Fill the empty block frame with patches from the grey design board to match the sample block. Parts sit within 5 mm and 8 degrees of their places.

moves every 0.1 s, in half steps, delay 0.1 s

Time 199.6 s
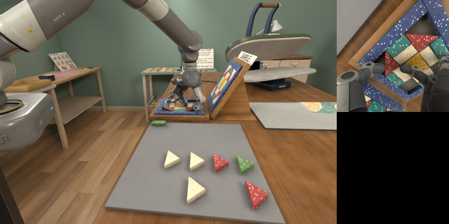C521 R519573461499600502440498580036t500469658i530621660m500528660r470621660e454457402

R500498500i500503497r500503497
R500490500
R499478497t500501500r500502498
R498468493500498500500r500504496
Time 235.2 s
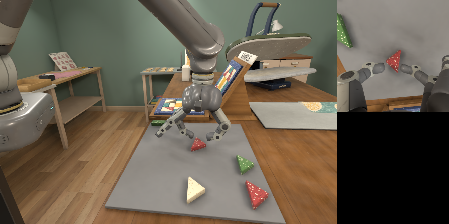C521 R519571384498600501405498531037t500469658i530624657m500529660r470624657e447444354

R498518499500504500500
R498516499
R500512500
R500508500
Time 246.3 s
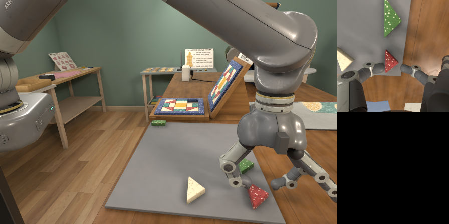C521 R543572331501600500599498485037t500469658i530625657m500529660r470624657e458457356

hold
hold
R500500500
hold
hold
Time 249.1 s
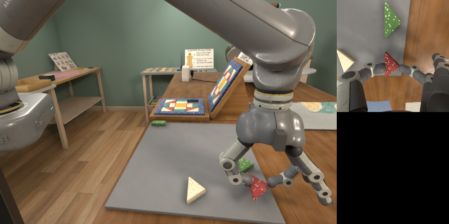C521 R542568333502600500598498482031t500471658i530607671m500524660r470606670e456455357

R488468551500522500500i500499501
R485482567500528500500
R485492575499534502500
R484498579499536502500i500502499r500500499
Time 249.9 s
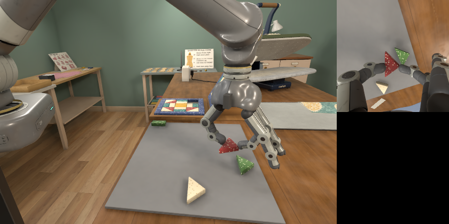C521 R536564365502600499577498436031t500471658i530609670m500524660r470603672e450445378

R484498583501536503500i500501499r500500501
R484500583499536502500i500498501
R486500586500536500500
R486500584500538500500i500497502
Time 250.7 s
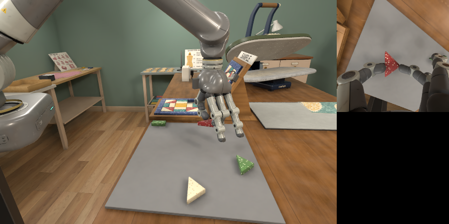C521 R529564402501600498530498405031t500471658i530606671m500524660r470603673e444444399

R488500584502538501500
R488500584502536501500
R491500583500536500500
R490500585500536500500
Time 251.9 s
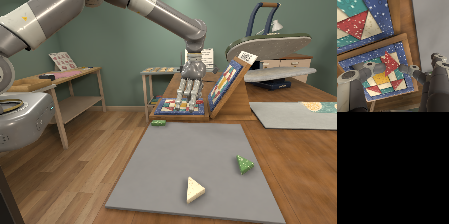C521 R523564459499600498446498416031t500471658i530606671m500524660r470603673e437458430

R495512582503536499500
R497516577501534498500
R496516566500528500500
R496516551500522500500
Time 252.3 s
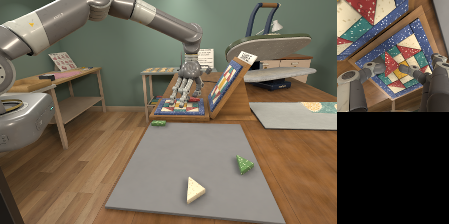C521 R522567476499600499426498433031t500471658i530606671m500524660r470603673e437468438

R499512535503516499500
R499508523503510499500
R499504510
hold
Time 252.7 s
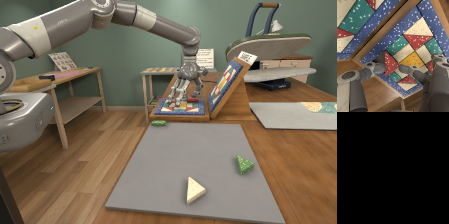C521 R522569481499600499421499439031t500471658i530606671m500524660r470603673e437472440

hold
R500498500
R500498500500502500500
R500500500
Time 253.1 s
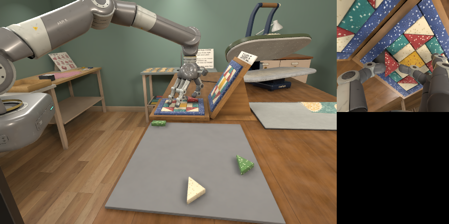C521 R522569481499600499420499440031t500471658i530606671m500524660r470603673e437472440

hold
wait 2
R501502498t500503498i500500499m500497499r500501499
R501506498i500502498r500503498
R501510498t500502499i500504497m500498500r500506496
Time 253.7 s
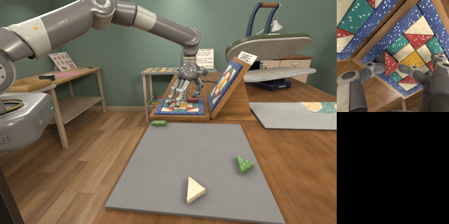C521 R522570481499600499420499440031t500471658i530605671m500525661r470604672e437473440

R501512498i500506496r500507495
R501514498i500506496r500508495
R500512500i500506496r500507495
R500510500i500505496r500506496
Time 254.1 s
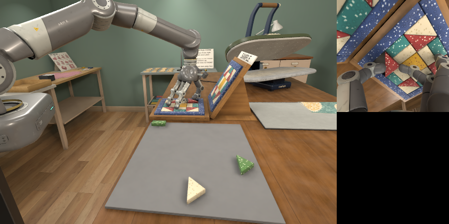C521 R522572481499600499420499440031t500471658i530613666m500525661r470613666e438474441

Rt500501500i500504497m500498499r500504497
R500504500i500503498r500503498
Ri500503498r500502498
Rr500502499
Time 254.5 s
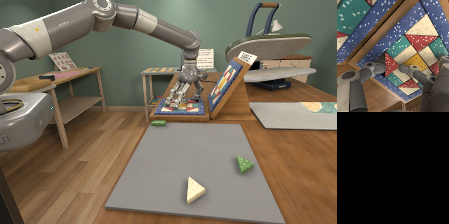C521 R522573481499600499420499440031t500471658i530617663m500525661r470617663e438474441

Rr500502499
R500500500500500500500
Rt500501500m500499500
Rt500499500m500501500r500501499
Rt500498500m500503500
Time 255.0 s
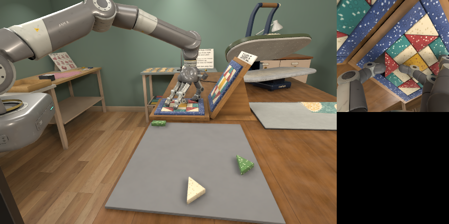C521 R522573481499600499420499440031t500471658i530618662m500525661r470619662e438474441

Rt500496500m500504500
Rt500498500r500502498
hold
hold
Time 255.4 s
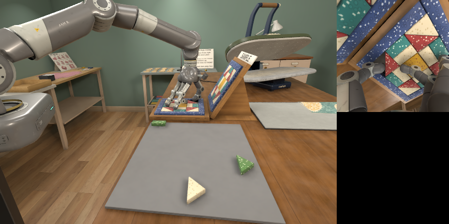C521 R522573481499600499420499440037t500468658i530618662m500528660r470618663e438474441

R500498500r500501499
R500490500
R500478500
R500468494500502500500i500502499m500501500r500506495
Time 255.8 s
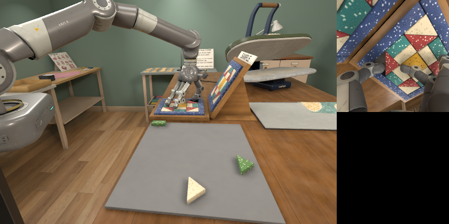C521 R522571481499600499420499440037t500468658i530618662m500528660r470616665e437473441

R499466483i500504497r500509492
R497478463500506500500t500501500i500504496
R494492446500510500500i500504497r500505496
R494498425500512500500r500503497
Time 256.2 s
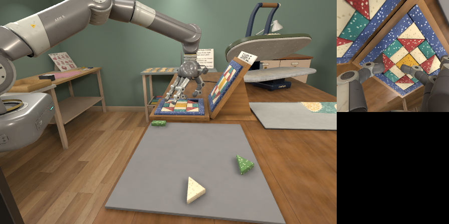C521 R521566474499600499417499444037t500469658i530622659m500529660r470620661e435466438

R493500408500514500500r500505496
R493500397499516502500r500503497
R492500393499516502500
R491500390500518500500
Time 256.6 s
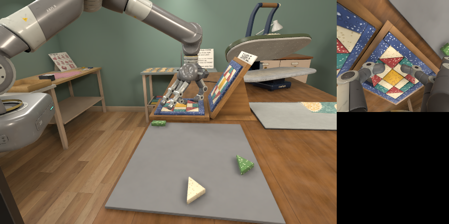C521 R520566452499600500412499453037t500469658i530624657m500529660r470624657e433456432

R491498390498518499500i500500499
R491498390497516501500
R492500393499516502500i500501499
R492500393499518502500
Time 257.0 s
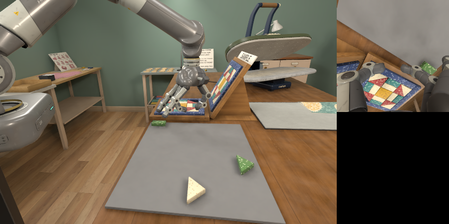C521 R518566431499600500407499464037t500469658i530624657m500529661r470625657e432450427

R491500390497518501500e508476461
R490500392498516499500e509478459
R492500393500516500500
R492500393499518502500
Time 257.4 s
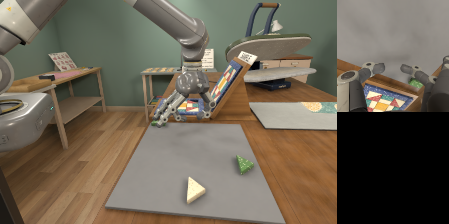C521 R515566404499600500402499478037t500469658i530625657m500529661r470625657e434444416

R493498391499518502500
R490500392498516499500
R491500390498516499500
R493500391500518500500
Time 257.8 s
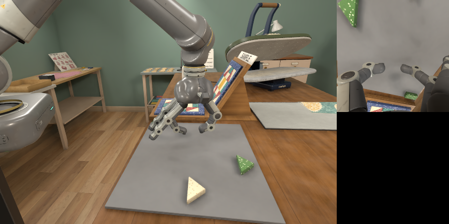C521 R513566379499600500400499491037t500469658i530625657m500529661r470625657e437442407

R492500393500518500500
R490504392499518502500
R490508392499516502500
R492514399500516500500
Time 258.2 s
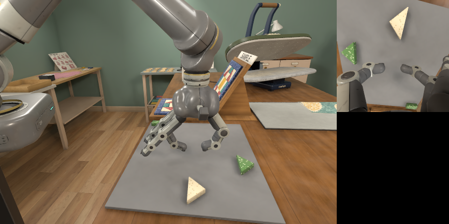C521 R511567355498600501400498504037t500469658i530625657m500529661r470625657e443443398

R493518408498516499500
R494516425498512499500
R495514442500508500500
R497510461500506500500
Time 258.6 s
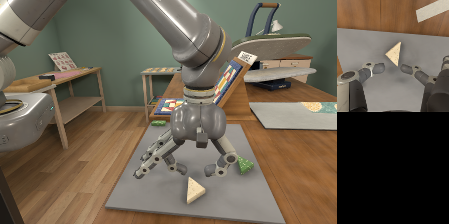C521 R510571338498600501401498514037t500469658i530625657m500529661r470625657e449446391

R498506479
R498502493
R498500499498500499500
hold
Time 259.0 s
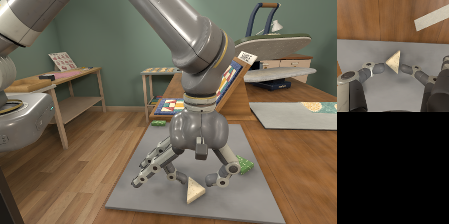C521 R510572335498600501401498515037t500469658i530625657m500529661r470625657e450447389

hold
R500500500
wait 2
R500506500
R502514501
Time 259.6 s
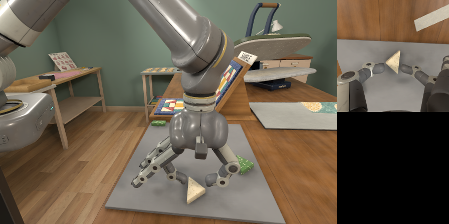C521 R510572335498600500401498515037t500469658i530625657m500529661r470625657e450447390

R502518501
R502516501
R499510502
R500506500
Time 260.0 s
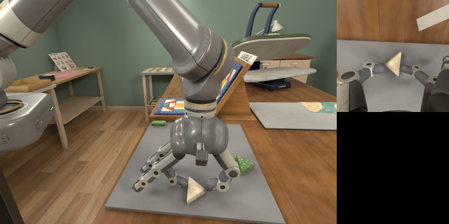C521 R510575336498600500401498516037t500469658i530625657m500529661r470625657e452449389

hold
hold
hold
Rt500504500m500495500
Rt500505500
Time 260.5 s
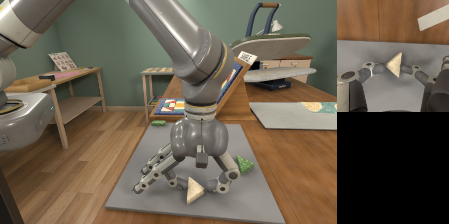C521 R510576336498600500401498515037t500469658i530625657m500529660r470625657e452449389

Rm500494500
Rt500504500m500494500
Rt500500499i500498501m500497498r500499501
Rt500501498i500493506m500495497r500493506
Ri500493506
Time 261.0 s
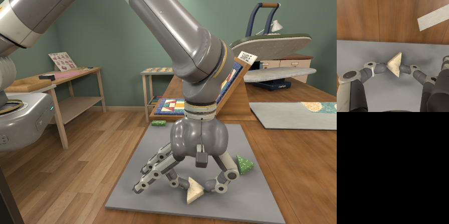C521 R510576336498600500401498515031t500471659i530623658m500525661r470624657e452449389

R500498500t500504498i500492506m500494498r500492506
R500494500i500492506r500492506
R500488500i500492506r500492506
R499482502i500492505r500492505
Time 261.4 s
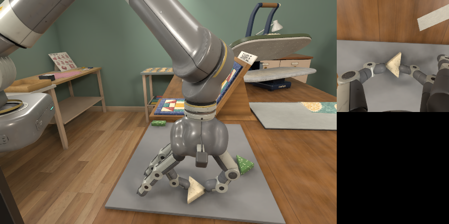C521 R510575336498600500401498516031t500471658i530614665m500525661r470614665e451448390

R500472506i500492505r500492505
R502462515500498500500i500493504r500494504
R504460533500496500500i500495503r500495503e474474511
R507464552500492500500
